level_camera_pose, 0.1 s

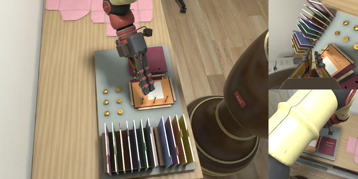R 50 657 316, 34 64 -68, -58 72 38, 8. Base. Camera 1555, 1 91 42, 100 -1 0
R512664329534564432442572538008 B500500500

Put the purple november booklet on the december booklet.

R511661323535573441431563536009
